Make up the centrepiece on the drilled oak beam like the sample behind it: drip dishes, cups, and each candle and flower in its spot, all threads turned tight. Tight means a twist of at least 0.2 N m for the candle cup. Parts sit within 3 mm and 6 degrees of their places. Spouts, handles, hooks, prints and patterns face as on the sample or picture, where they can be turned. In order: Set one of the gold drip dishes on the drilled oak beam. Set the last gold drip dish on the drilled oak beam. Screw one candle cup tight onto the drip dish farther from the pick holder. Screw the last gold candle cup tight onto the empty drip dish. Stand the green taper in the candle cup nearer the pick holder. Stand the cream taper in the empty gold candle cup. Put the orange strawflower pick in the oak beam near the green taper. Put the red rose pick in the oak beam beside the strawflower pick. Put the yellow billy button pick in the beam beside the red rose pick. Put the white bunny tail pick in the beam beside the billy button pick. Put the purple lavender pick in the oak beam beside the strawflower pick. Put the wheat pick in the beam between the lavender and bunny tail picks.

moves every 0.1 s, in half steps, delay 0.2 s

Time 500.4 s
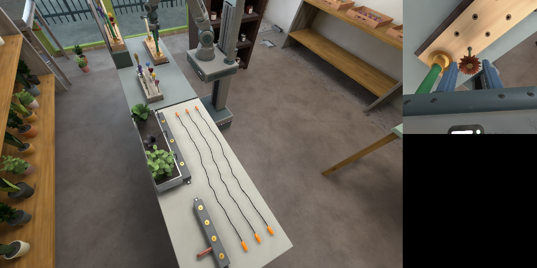C556 R410683605500600500516500599042e471568574

hold
R500502500
R500500500500500500513
hold
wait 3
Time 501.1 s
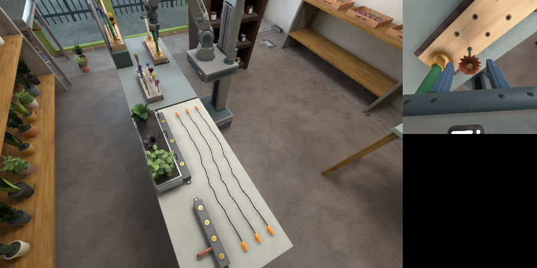C556 R410683605500600500516500599055e471568574

hold
R500478500
R499460497
R492456479
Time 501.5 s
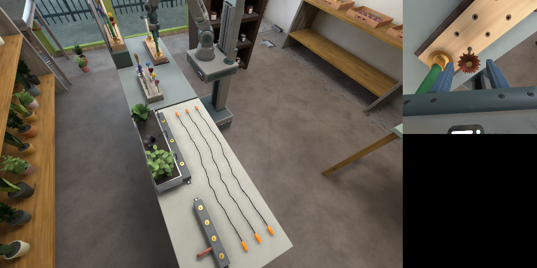C556 R410683605500600500516500599055e472568574

R482468456500500500503
R471476424500492500500
R472478401499482502500
R481482385500466504500
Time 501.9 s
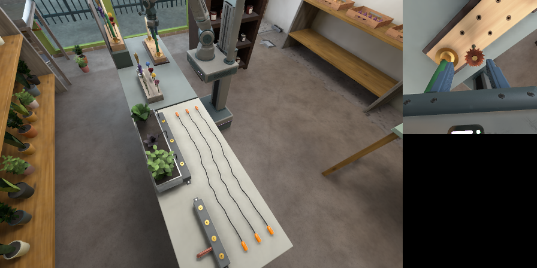C556 R408675599500600500516500599058e476566572

R492486383500452504500
R505492381499442506500
R512494381499440506500
R519496380497442505500
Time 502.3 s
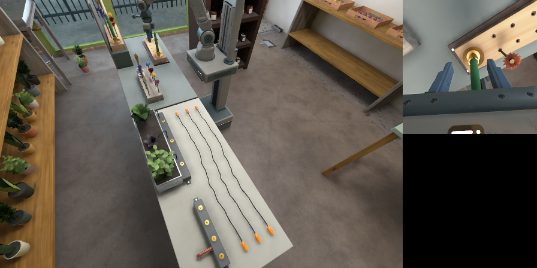C556 R404671576497600500489500599058e480565567

R523496383497442505500
R523496383494442506500
R524496381494442506500
R524498381495442504500
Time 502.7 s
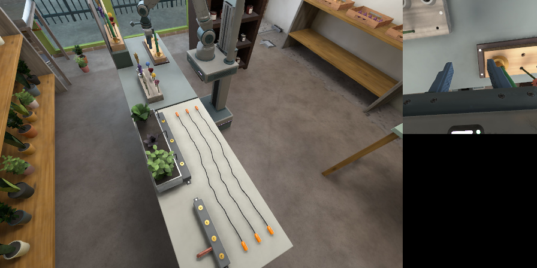C556 R409670548493600496445500584058e485564564

R521500381495442504500
R519502380493442503500
R518504382493442503500
R519512388493444503500
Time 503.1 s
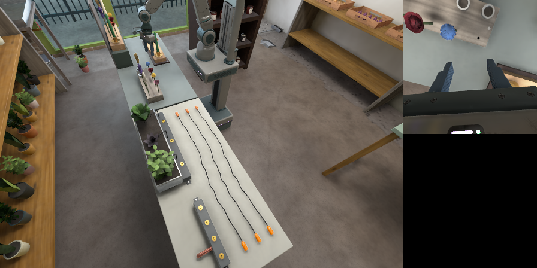C556 R413670524493599489416500554058e484564560

R518520401495450501500
R513524428495462501500
R507524458496476500500
R503516483497488501500
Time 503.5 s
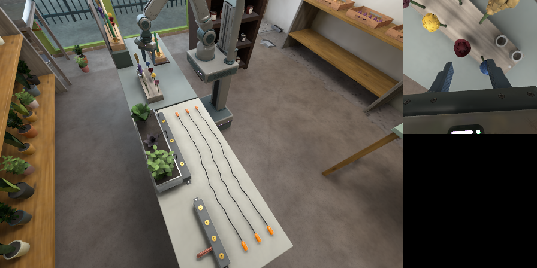C556 R416673505496599485403500524058e479567554

R500506496
hold
hold
hold
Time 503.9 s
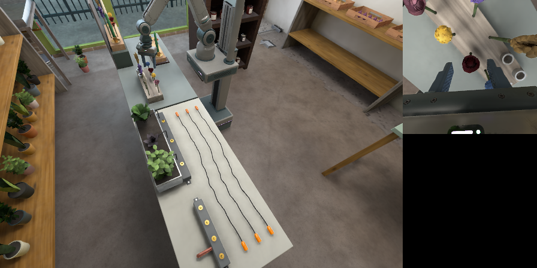C556 R417676501497598483401500516058e477568553

hold
hold
R499500502
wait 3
R500514500500500500497e497504489
R498530499500500500496
R498536499
R500528500500500500497
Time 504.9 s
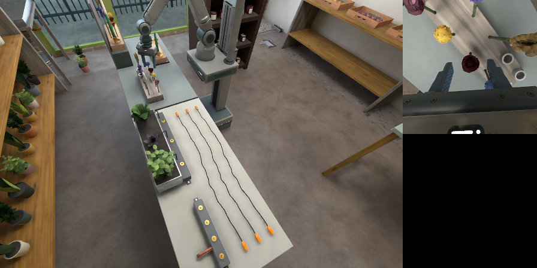C556 R417679501497598483401500517054e476569551

R502516501
hold
hold
R499498502500500500497
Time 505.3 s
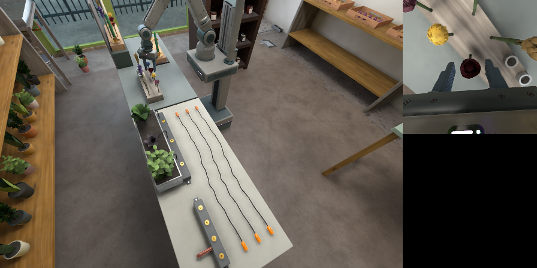C556 R417683501497598483401500517051e475570550

hold
R500500500500500500497
hold
R500500500500500500497
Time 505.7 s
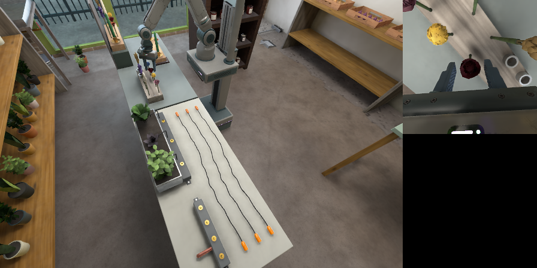C556 R416683501497598483401500516045e475570550

hold
R500500500500500500497
R500500500
hold
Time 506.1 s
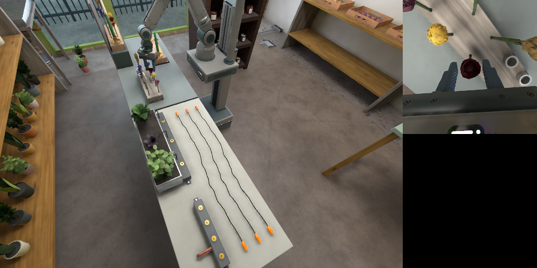C556 R416683501497598483401500516040e475570550

hold
R500500500500500500497
R500500500500500500496
hold
hold
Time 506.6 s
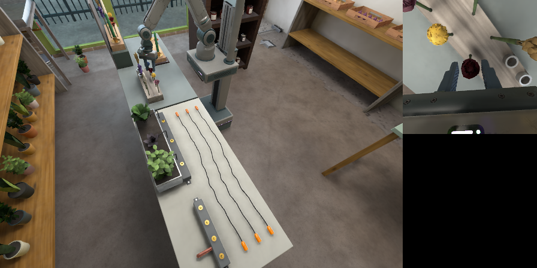C556 R416683501497598483401500516037e475570550

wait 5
R500474500
R500448500
R500430500
R501432503
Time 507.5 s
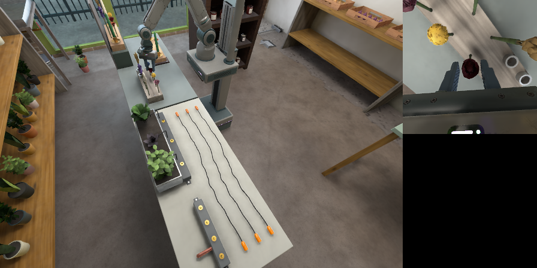C556 R416679501497598483401500516036e477569552

R502440520
R506448544
R513450571
R515450591
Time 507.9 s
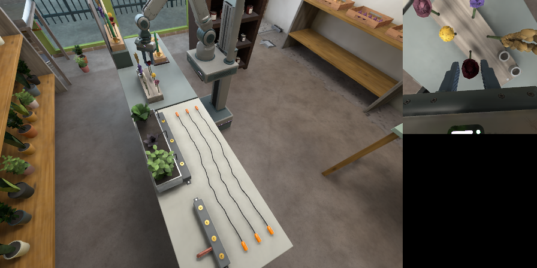C556 R417666504497598483401500516035e484565557

R512454603
R505462606
R494474609
R482488611
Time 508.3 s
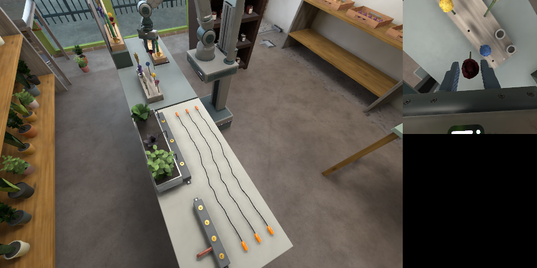C556 R420656525497598483401500516036e495561566

R467502608
R457512605
R451516604
R449518603
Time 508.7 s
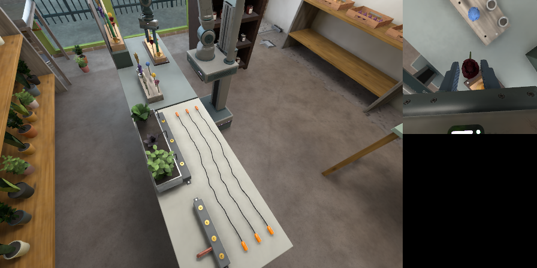C556 R415655545497598483401500516036e495561570

R451516604
R453516605
R458516608
R462516608
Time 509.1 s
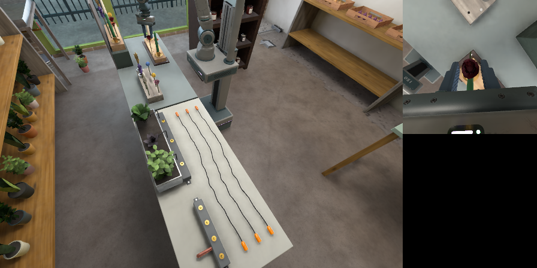C556 R405658566497598483401500516036e485563572

R469514608
R477516610
R491518611
R502518611
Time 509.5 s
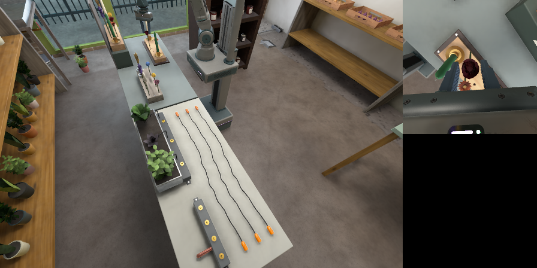C556 R398661588497598483401500516036e475567577

R520516601
R530516589
R532514562501500498500
R525510539
